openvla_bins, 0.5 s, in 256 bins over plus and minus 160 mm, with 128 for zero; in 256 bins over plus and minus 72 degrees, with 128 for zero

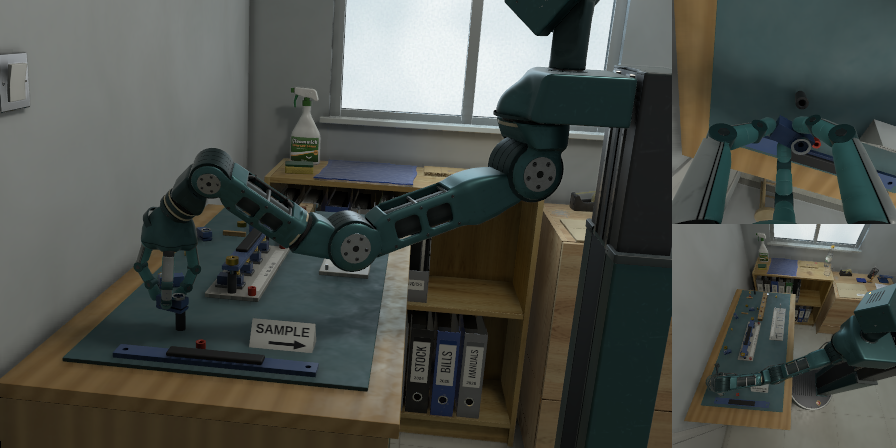R -293 123 1254, -12 95 29, 94 20 -28, 25, tips 0 -20 152, 18 10 152, -19 11 152. Base. Camera 1409, 5 -96 -27

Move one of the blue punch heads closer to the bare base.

182 123 135 126 129 123 17 128 127 128 128 129 127 128 128 127 128 128 128
